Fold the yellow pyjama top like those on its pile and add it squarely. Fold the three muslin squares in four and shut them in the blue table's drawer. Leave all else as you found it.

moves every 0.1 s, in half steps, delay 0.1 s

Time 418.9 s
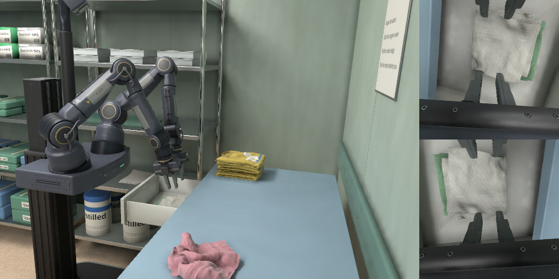C514 R464645610523597512597479485022e412520608 L469645634518596478404522516022e448518678

R487492501500502500500 L487492504501502501500
hold
hold
R499498499
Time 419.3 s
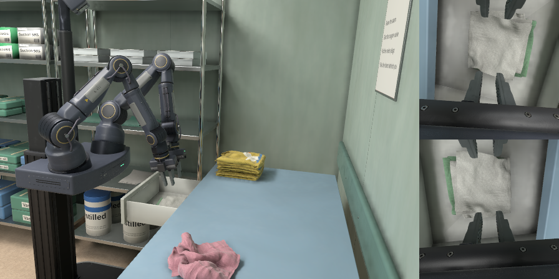C514 R461643611523597512596479483022e409518609 L467643635517596478404521518022e445515678

R497494497 L499496499500500500503
R498482489501502501500 L507482499500494503500
R498464477501504501504 L516464499500488503505
R499444463501506501500 L523446501498484507500
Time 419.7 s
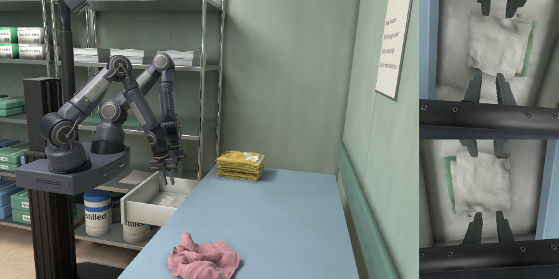C514 R461641610522597512596480483022e408517609 L467641635516596478403520516025e444515680

R498434453503508503506 L527436500498478510500
R499442449503508503500e477468472 L524442494497474511500
R498458450e487476471 L519454485498474510500
R496466449499502501500e491480473 L516462482498472510500
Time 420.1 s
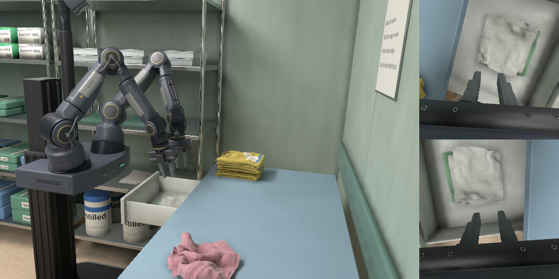C514 R461629601521597513596482478028e402510605 L473629635513597479401514501027e439513690

R495470450e494482473 L513468482500472508503
R496474452e495484472 L512472481500470508500
R493476452e495486472 L509472478498470507500
R493478452e495488472 L507474475498470507500
